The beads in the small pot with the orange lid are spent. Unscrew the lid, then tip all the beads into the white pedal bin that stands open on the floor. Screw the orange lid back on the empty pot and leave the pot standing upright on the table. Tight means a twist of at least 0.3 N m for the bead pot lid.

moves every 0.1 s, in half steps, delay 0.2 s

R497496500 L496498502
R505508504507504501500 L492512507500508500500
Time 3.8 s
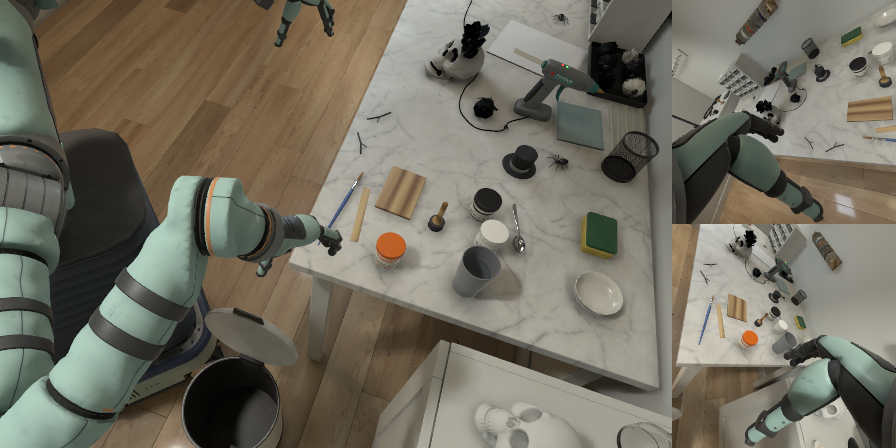C558 R497638323500600500590500544081t513490603i518589604m503590605e433620258 L496628431500600500410500456080t513510603i518411604m503410605e429610475

R515528509518512499500 L483534515500520500500
R523540513526516500500 L478552521500530500500
R526544512530518501500 L476560524500536500500
R527544514531518499500 L474564523498538499500
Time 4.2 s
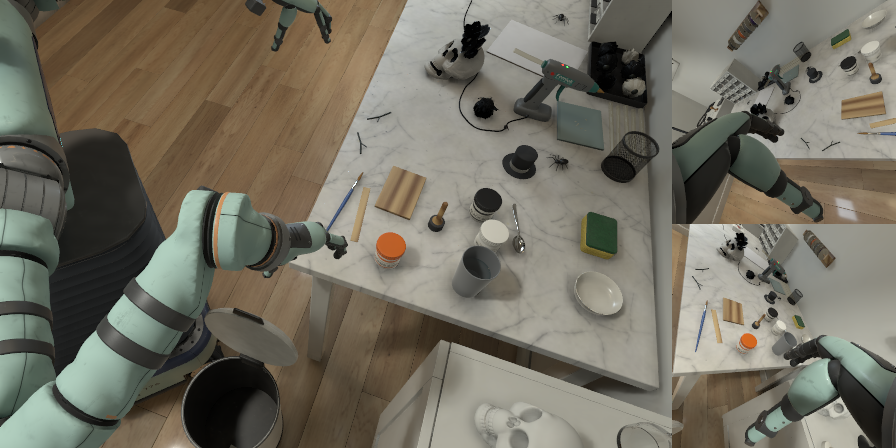C558 R500642324500600509592497538081t513490603i518589604m503590605e433622258 L494634433500600500406500466080t513510603i518411604m503410605e427614478

R526544512531518499500 L475564526500536500500
R527546511531518499500 L475564526500536500500e462580529
R527546511531518499500 L474564523500538500500e459578524
R526546512530520501500 L476562524500536500500e458568521
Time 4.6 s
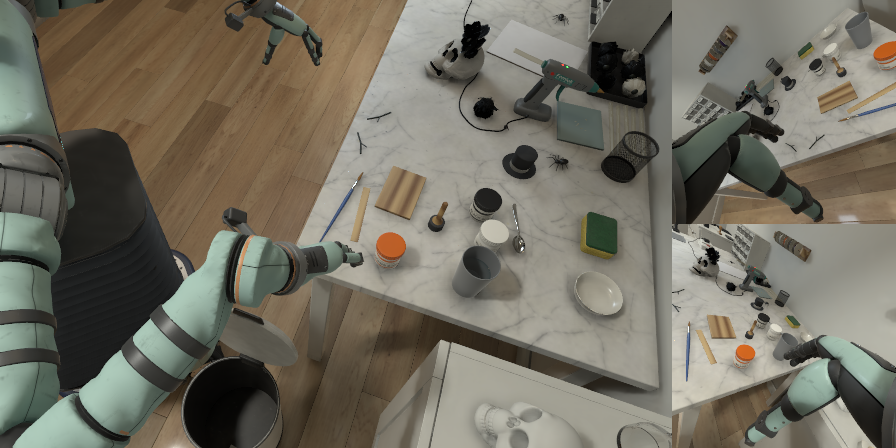C558 R506653328502595532597490523081t513490603i518589604m503590605e431630257 L489649439500600500400500494080t513510603i518411604m503410605e420631488

R526546512528520499500 L477558523499534502500e459558516
R526546512530518498500 L482542516499536502500
R526546512531518499500 L492514507500540500500
R527548514530518501500 L496500502500542500500
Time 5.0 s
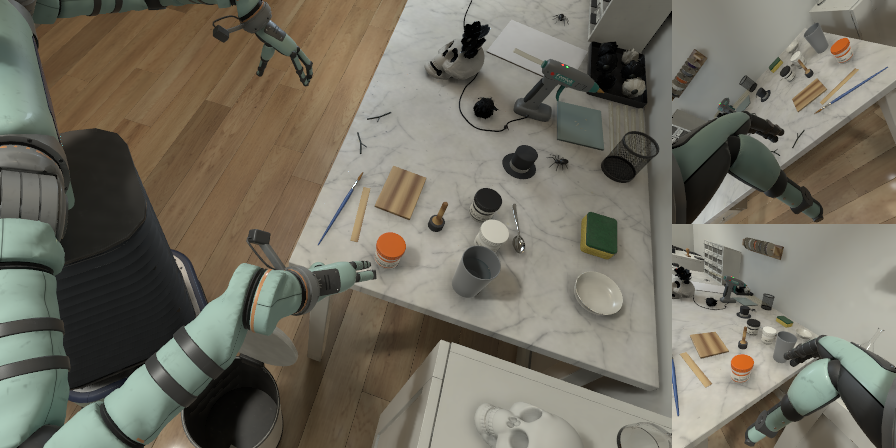C558 R513664331508585553599486506081t513490603i518589604m503590605e430640258 L485663444500600500402500522080t513510603i518411604m503410605e411647493

R528546517530518501500 L497496500500544500500
R528546517531520499500 L499496502500544500500
R526548518528520499500 L499498502500544500500
R528546522528518499500 L497496500500544500500
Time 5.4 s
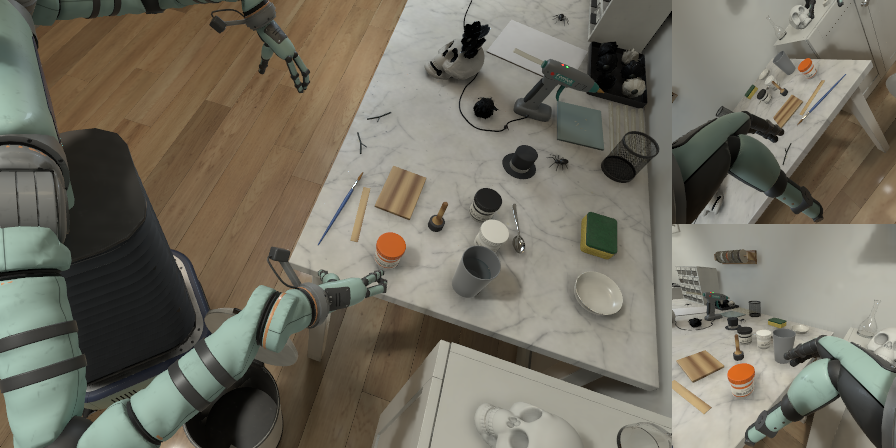C558 R520675335517570570599488489081t513490603i518589604m503590605e430656263 L484664444500600500415500553080t513510603i518411604m503410605e409650493

R530546523531518499500 L497496500501544498500e515502484
R529548525530520501500 L497498500501544498500
R530548526530520501500 L497498500500544500500
R530544526528518499500 L497498500500544500500
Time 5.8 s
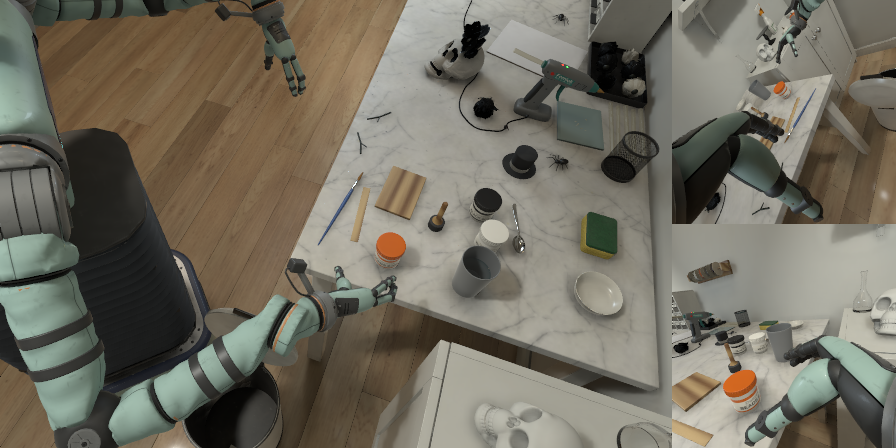C558 R528686340527552581596492472081t513490603i518589604m503590605e428674275 L484664444500600500438500578080t513510603i518411604m503410605e411650491

R526540525523516500500 L497496500500544500500
R515526517516510499500 L497496500500532500500
R505508506
hold
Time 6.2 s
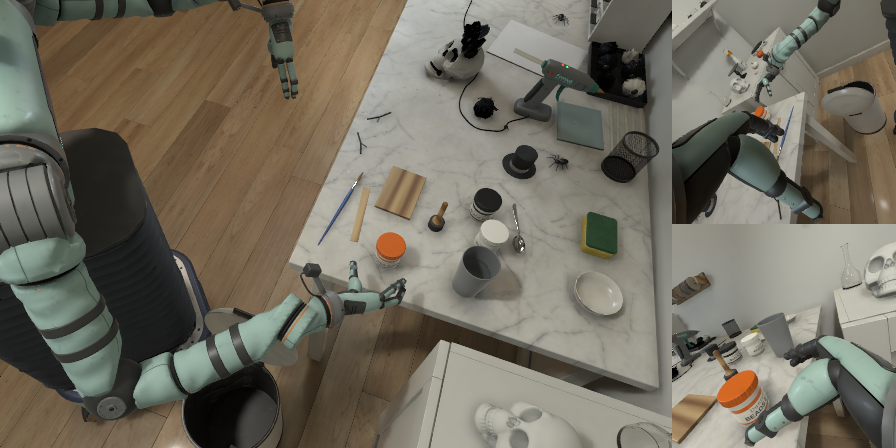C558 R535696346538535586592500460081t513490603i518589604m503590605e428688290 L484664444500600500467501594080t513510603i518411604m503410605e415648488

L496496502500500500500
hold
R497496500
hold
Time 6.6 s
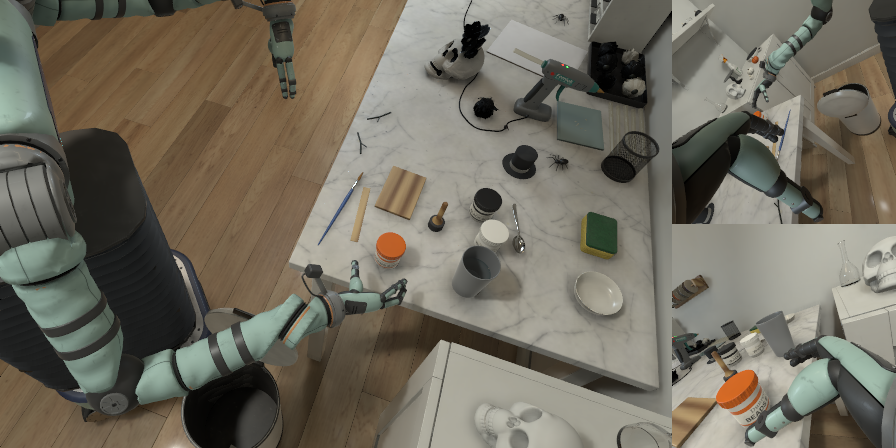C558 R535696346538534586591500459081t513490603i518589604m503590605e428689292 L484664444500600500470500595080t513510603i518411604m503410605e416647488

hold
R494492501 L494496501
L494494501
R497494500
hold
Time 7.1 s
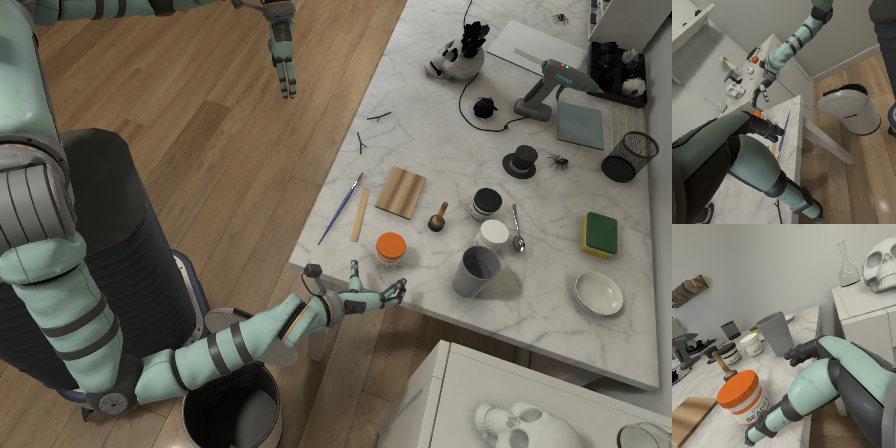C558 R535696346538534586591500459081t513490603i518589604m503590605e428689292 L484664444500600500469500595080t513510603i518411604m503410605e415647488

hold
R507508521t500501501i500499501m500498500 L497498500
R516520538t500505501i500495501m500495500
R520524543t500504501i500495501m500495500
R520522543502502501500t500508501i500496500m500495500
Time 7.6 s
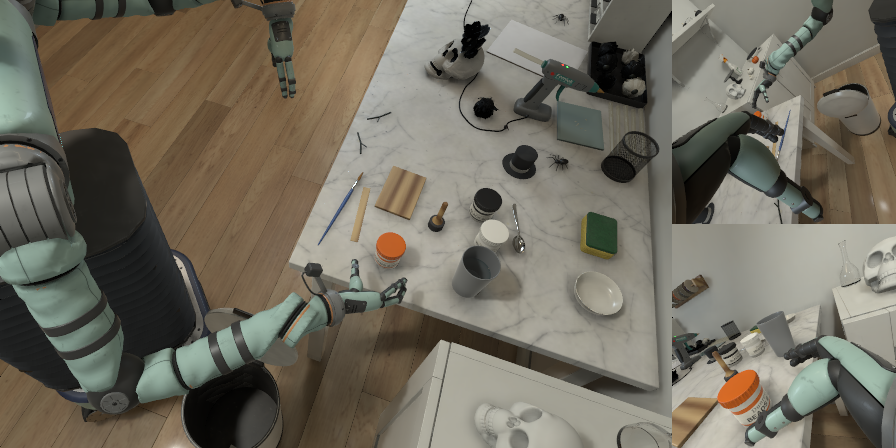C558 R536697348538534586591500459081t513490603i518589604m503589605e428690294 L484663444500600500469500595080t513510603i518411604m503410605e415647488

R516518538i500500499m500495500
R511512531i500502499m500495500
R508508526t500504500i500503498m500495500
R505504519t500504500i500503498m500495500
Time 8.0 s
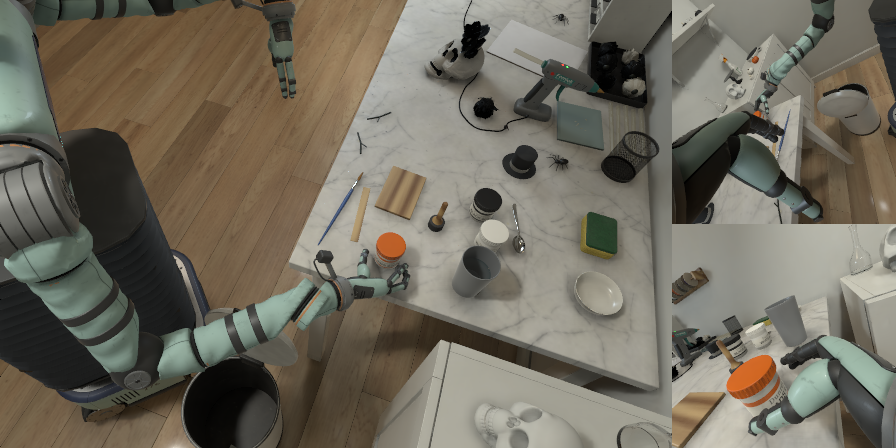C558 R540702357539534586591501459071t513498605i517579607m503583605e433693303 L484663444500600500469500595080t513510603i518411604m503410605e415647488

R503502510i500505498m500495500
R500498503t500504500i500508498m500495500
Rt500504500m500495500
R497496500m500495500
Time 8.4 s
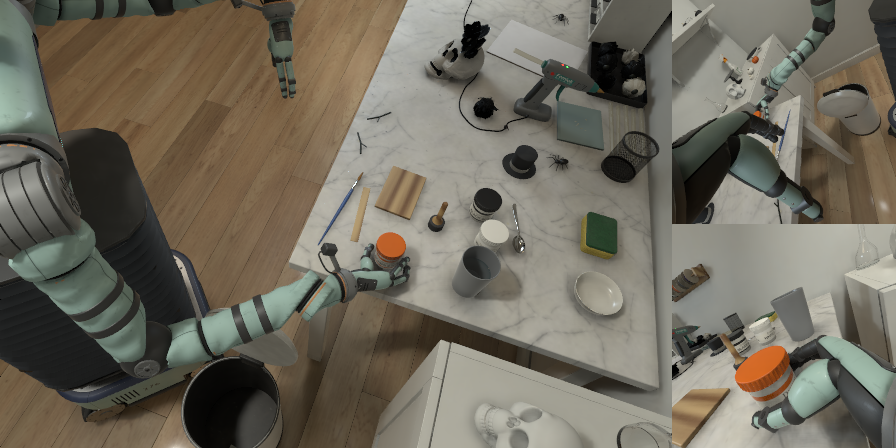C558 R542704361539534586591501459063t513502605i517579607m504577605e434694308 L484663444500600500469500595080t513510603i518411604m503410605e415647488

Rt500503500m500495500
Rt500503500m500495500
Rt500503500m500495500
Rt500503500m500495500
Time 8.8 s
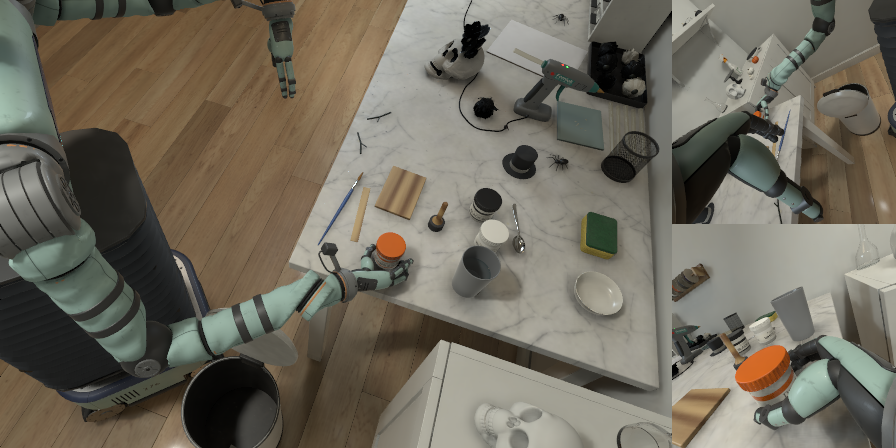C558 R542704362539534586591501459060t513506605i517587605m504571605e434694308 L484663444500600500469500595080t513510603i518411604m503410605e415647488

Rt500507500i500495502m500498500
Rt501522497i500485503m500494498
Rt502536491i500475503m500489497
Rt502536489i499477501m500485496
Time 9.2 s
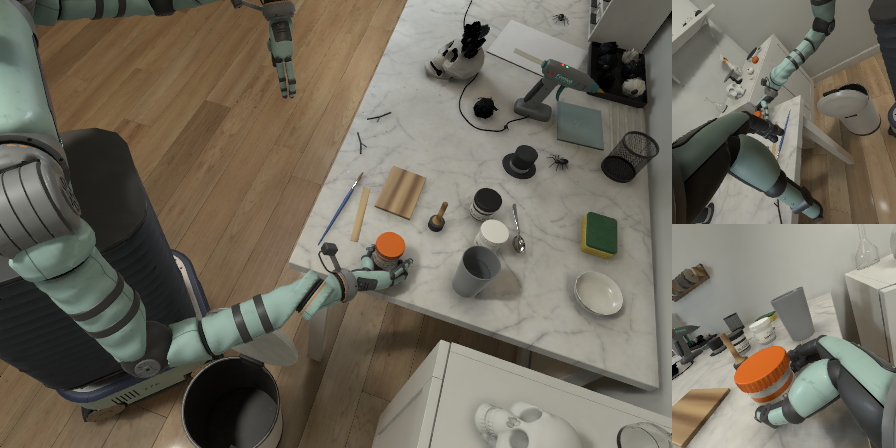C558 R542704362539534586591501459055t513508605i517584606m504568606e434694308 L484663444500600500469500595080t513510603i518411604m503410605e415647488

Rt502533488i499481498m501477494
Ri500481498m501476494
Rt501533489
R498498499t501534488i500484498
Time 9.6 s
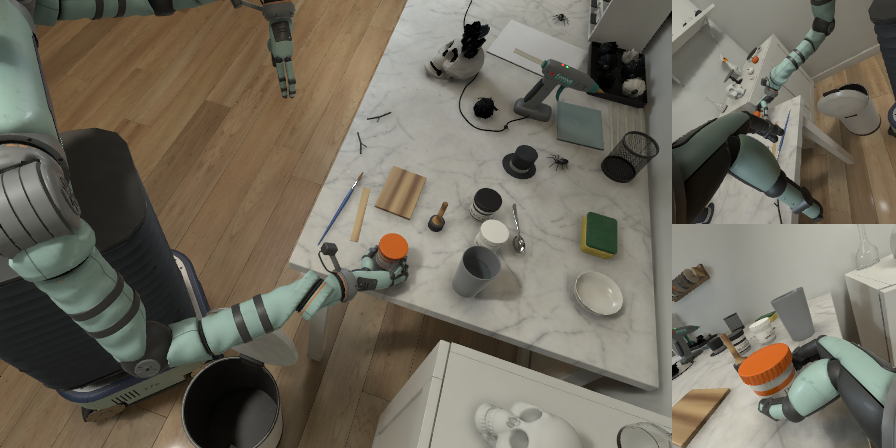C558 R542704362539534586591500459044t514514604i517571608m503571605e434694308 L484663444500600500469500595080t513510603i518411604m503410605e415647488

hold
hold
R495482506500488500500 L500500497500508500500t500498501i500502501m500502500
R492464514500476500500 L501504493500516500500t500494501i500504501
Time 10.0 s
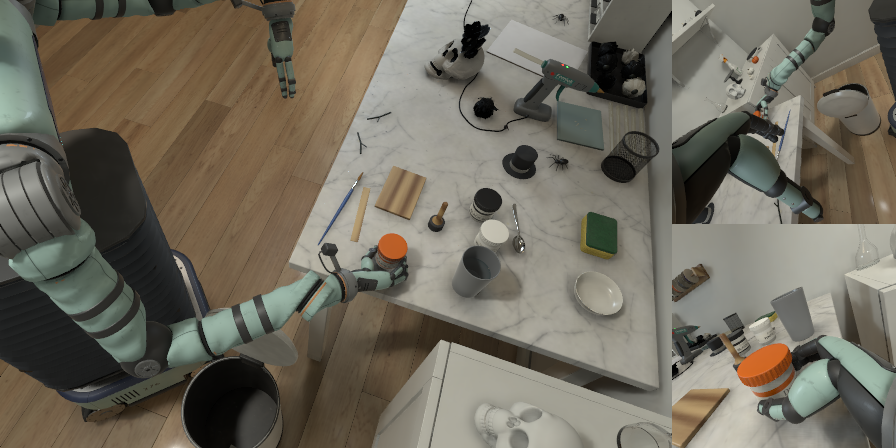C558 R542704361539534586591500459044t514513604i518570607m504570605e435694308 L484663444500600500469500595080t513510603i518411604m503410605e415647488

R489456517500470500500 L503506490500518500500t500499500i500501500
R484452523500466500500e557432430 L503506490500518500500
R476460534500464500500e558426439 L501504493501518498500
R468470544500464500500e558426454 L499504492501518498500t500501500
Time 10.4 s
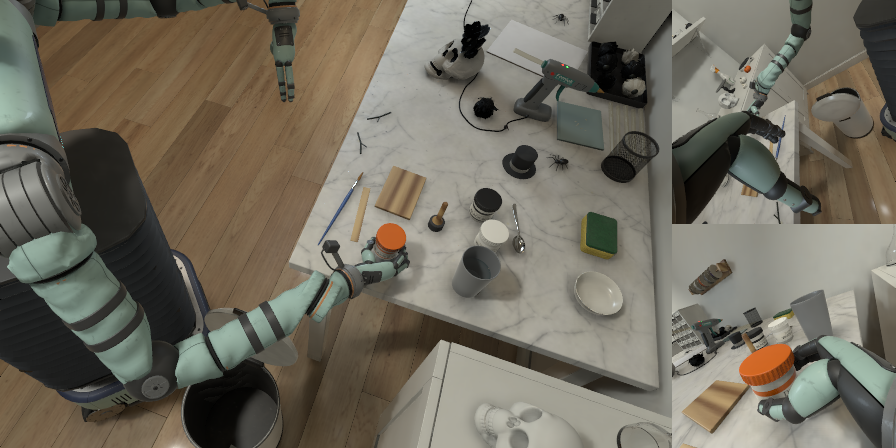C558 R540698365523534591597500476044t514513604i517571607m504570605e441687297 L485665442500600499480500598080t513507604i518414605m503412605e417647486

R462480552500464500500e547444478 L501506493500516500500
R456486560500464500500 L501506493500518500500
R454490566500464500500 L501506493500518500500
R452492569500464500500 L501504493500518500500
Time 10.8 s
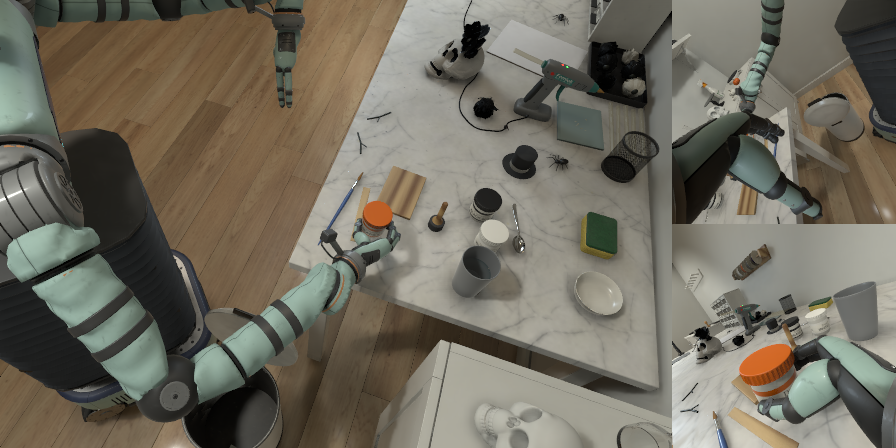C558 R533693375498534594600500502044t514513604i517571607m504570605e452673287 L486667441500600500494500600080t513509604i518412604m503412605e420646483

R450492570500464500500 L502504491500518500500
R450492570500464500500 L502506491500516500500
R450494570500464500500 L501506493501516498500
R453494570500464500500t500535488 L501504493501518498500
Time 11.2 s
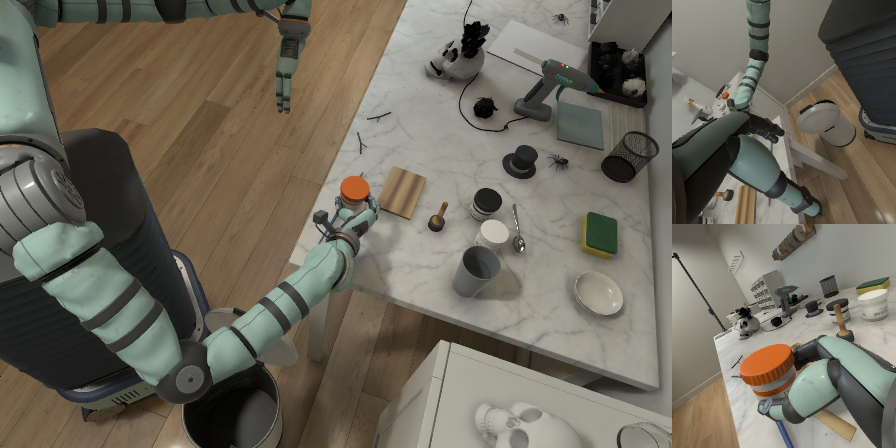C558 R521693390473534590596501529044t514513604i517571607m504570605e455675294 L487669439500600500508500600080t513509604i518412604m503412605e423645479

R453494570500464500500 L501504493500518500500
R452496569500464500500 L502506491500518500500
R452496569500466500500 L501506493500518500500
R453496570500466500500 L499504492500518500500
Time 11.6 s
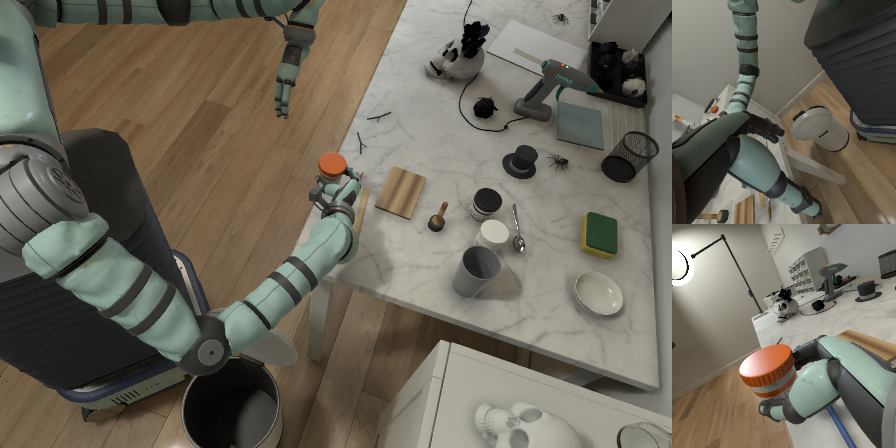C558 R510693405449534579584501554044t512513604i517571607m504570605e460677305 L488671437500600500522500598080t513509604i518412604m503412605e426643475

R453494567500466500500 L501504493501518498500
R455494564500468500500 L502506491501518498500
R460496558500472500500 L501506493500516500500
R463496550498476499500 L499504492500516500500
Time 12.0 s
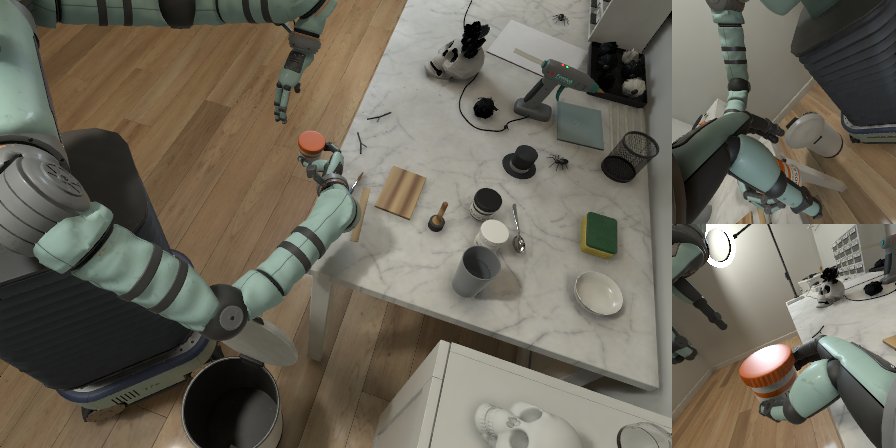C558 R500692420430534563567501574044t512513604i517571607m504570606e465678318 L489673435500600500536500593080t513509604i518412604m503412605e429642470

R468496544498480499500 L501504493500518500500
R476494534500484500500 L501504493500518500500
R485496519500490500500 L498500493
L497498498501502498500
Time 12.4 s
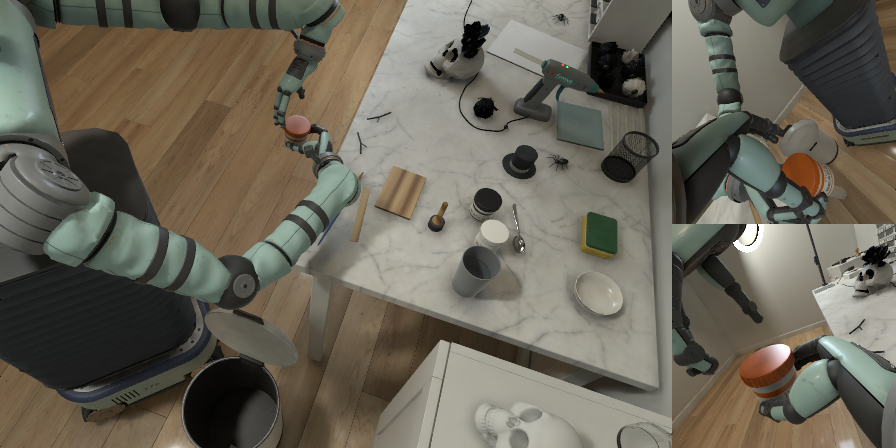C558 R492692430420534549552501585044t512513604i517571607m504570606e469676331 L490674433500600500548500588080t513509604i518412604m503412605e432639464

hold
hold
R498494499498500486500 L496510499t500495501i500506501m500503500
R500490497495500474500 L496524499t500493501i500508501m500505500
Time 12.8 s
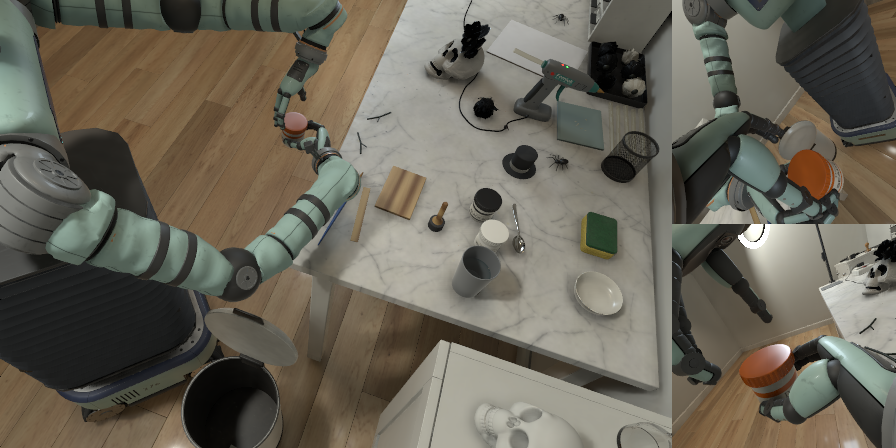C558 R491692432418534547550501587044t512513604i517571607m504570606e469675334 L490675433500600500550500586080t513509604i518412604m503412605e433639462

R500490497495502471500 L494526501i500507501m500505500
R498490499497502472500 L494524501t500496500i500505500m500505500
R498492499496500482500t503535488 L496520499t500497500i500505500m500505500
L496516499t500497500m500505500
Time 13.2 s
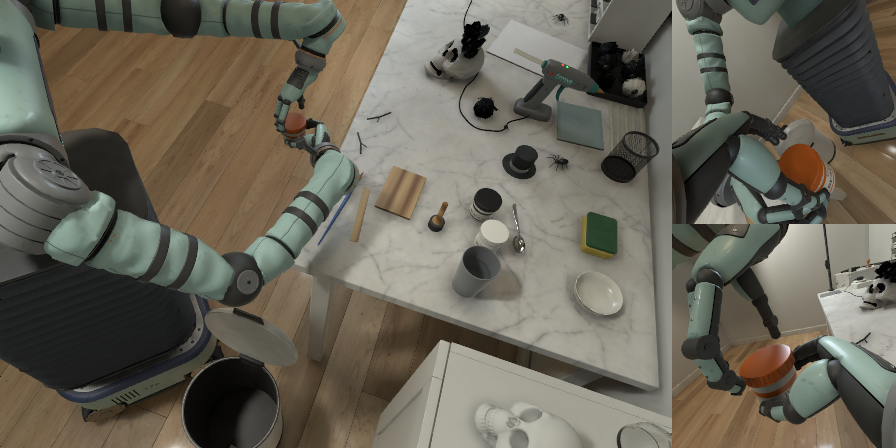C558 R492692431425547546550495586044t512513604i517571607m504570606e470674331 L490680433500600500550500587072t513503605i518419605m504416605e433641462

L496508502t500496500i500505500m500505500
Li500505500m500505500
Lt500496500i500505500m500505500
Lt500497500i500505500m500505500
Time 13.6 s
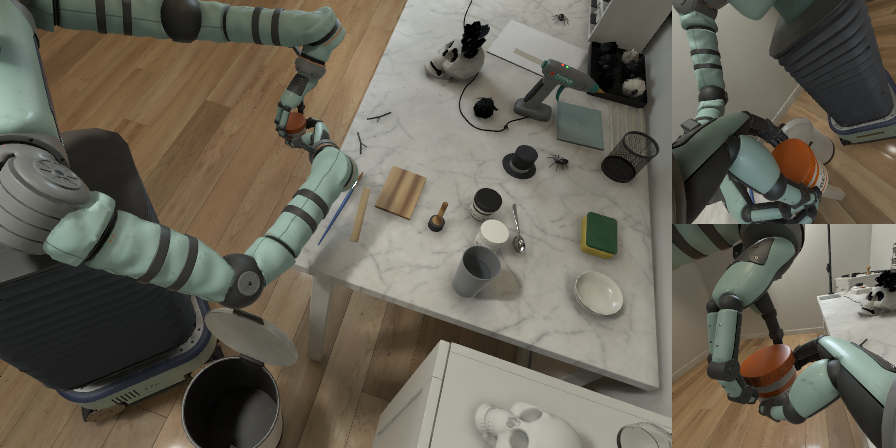C558 R492692431429554545550493587044t512513604i517571607m504570606e471673330 L490684433500600500550500587061t513498605i518426605m504423605e432643461

Lt500496500i500501500m500505500
Lt500502500i500499500m500505500
Lt500495500i500504500m500502500
Lt501479498i500515499m500506499
Lt502463493i499523496m500511498
Lt503460491i499525495m500514497
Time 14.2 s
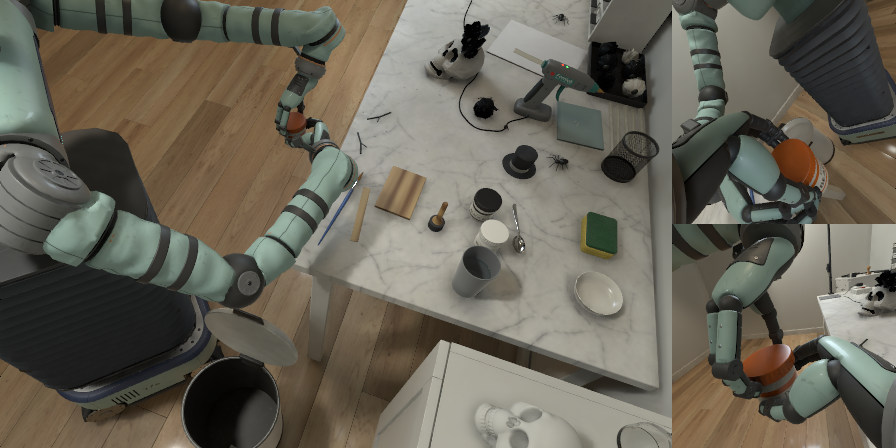C558 R492692431429554545550493587044t513513604i517571607m504570606e471673330 L490684433500600500550500587056t513497605i518428605m504429605e432643461

Lt503460490i499527494m500516497
Lt503460489
hold
hold
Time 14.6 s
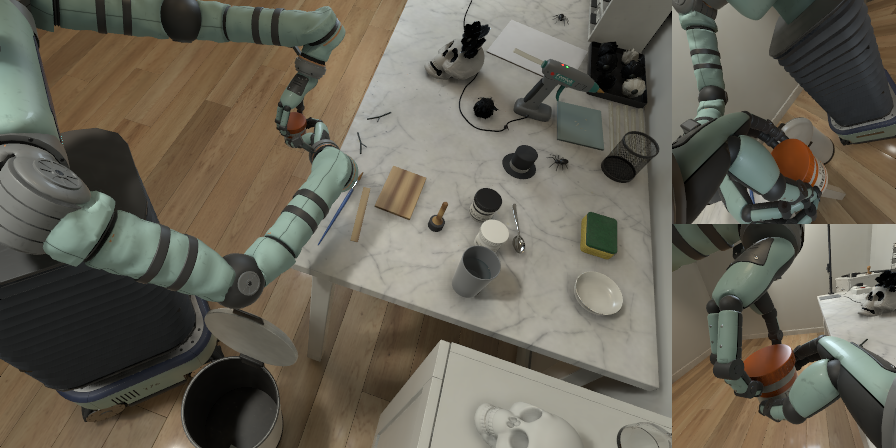C558 R492692431429554545550493587044t513513604i517571607m504570606e471673330 L490684433500600500550500586051t513494605i519431605m503429605e432643461

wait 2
L494496498
R494498501
hold
R497496500
hold
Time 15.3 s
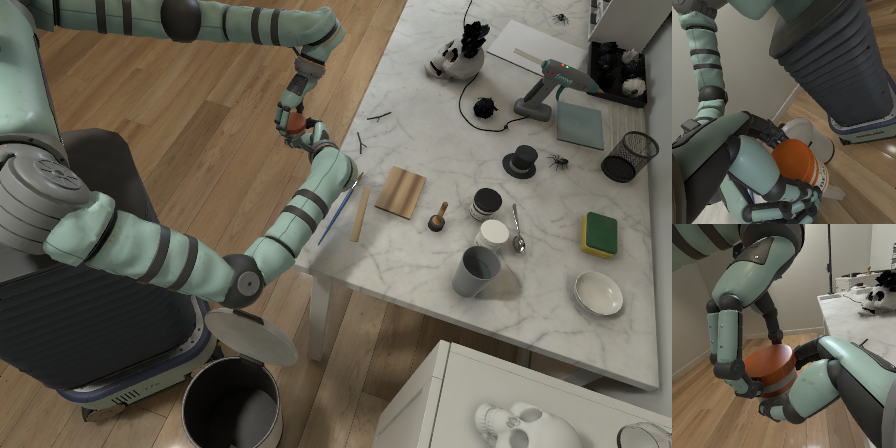C558 R492692431429554545550493587044t513513604i517571607m504570606e471673330 L489684433500600501550500586051t513494605i519431605m503429605e432643461

hold
Re510488500
Re523470490
Re530460488
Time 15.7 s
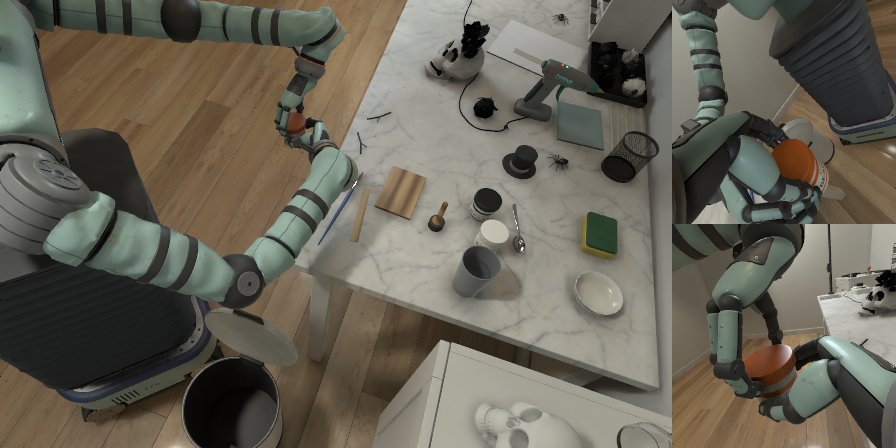C558 R492692431429554545549493587044t513513604i517570607m504570606e471673330 L489684433500600500550500586051t513494605i519431605m503429605e432643461

Re529456492
R497496500502502501500e524462496 L494496501500498500500
R494498501504506508500e506488495 L494494501500486500500
R492500501507512513500 L494496498500468500500
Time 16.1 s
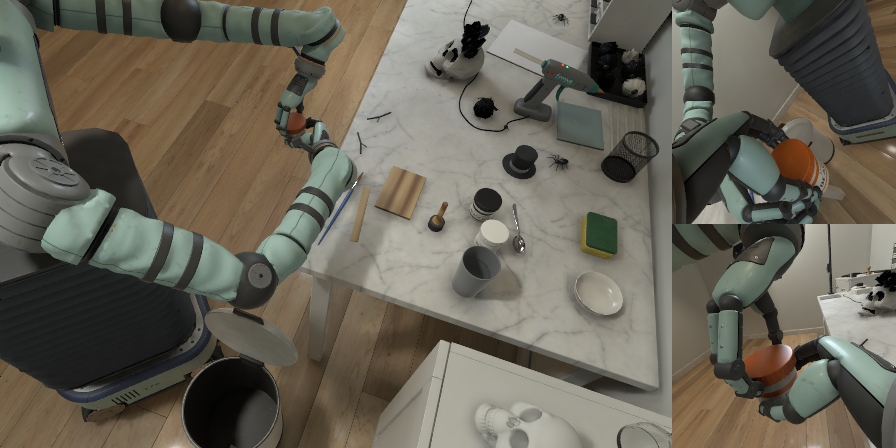C558 R492692431429554545550493586044t513513604i517570607m504570606e477665327 L490684433500600501550500587051t513494605i519431605m503429605e432643461

R493500499507522513500 L494496498498442499500t506459489m501516496
R492500497507532511500t506535488m500477493 L496494499498422499500
R492500497507536508500 L497494500498416499500t515459490e453552547
R492500497508536506500 L497494500498414499500t519460489m499518495
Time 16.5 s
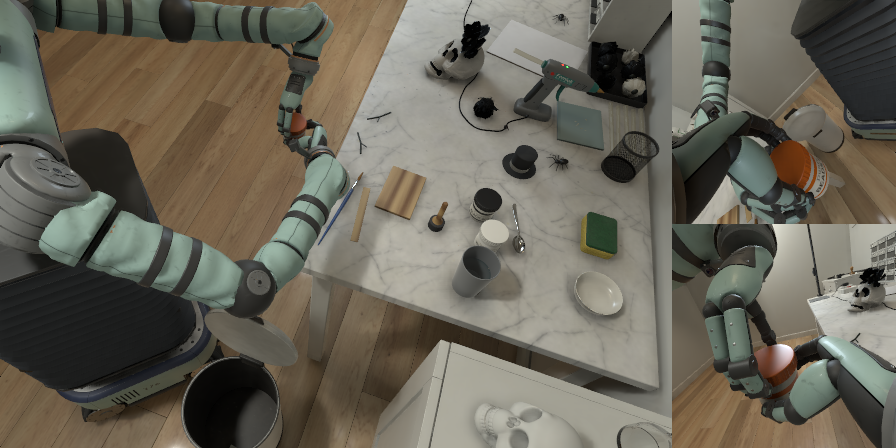C558 R491692431430545556560494579044t509514604i518571607m504571606e476665323 L489684432500600501520499598050t503493603i521432606m505428606e428649468

R494498495508536506500 L497494500498414499500
R494498495508536506500 L497496500500414500500
R494498495511534506500e538432497 L497498500500414500500t506459489m500515497e465526519
R496496495511534506500e536432513 L494496501500416500500
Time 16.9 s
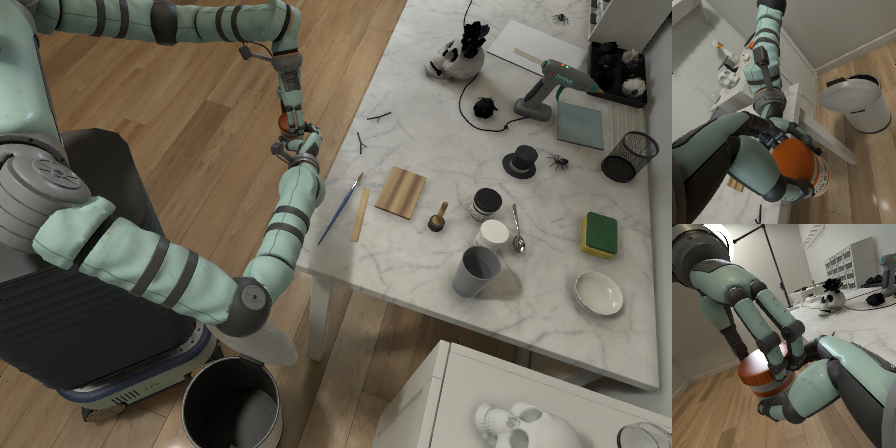C558 R490692431446538575579493560044t514513604i518570607m504570606e475665316 L489683432500600501456499590051t515494605i519431605m503429605e417658478

R496496495508536506500 L494496501500416500500t502460489i498527493
R499498494505536504500 L497498500500416500500e495514494
R498498496502536501500 L497498500502414501500
R498496496500536500500 L497498500502414501500t501462489i499529493m502517496
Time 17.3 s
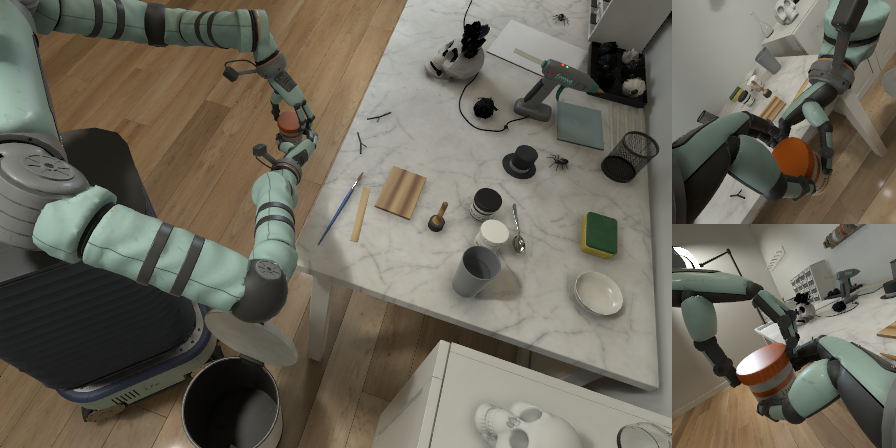C558 R490692431466530589593493537044t515512604i518570607m504569605e482652316 L489683432500600499411500545050t517492605i518429605m503429605e411662482

R497496498500534500500 L497498500503416500500
R497496498500534500500 L497498500503414502500
R496496499500536500500t501538487i499487499m500481494 L497498500503414502500e530518429
R496496499500536500500 L497496500503416502500t500462490e531510428
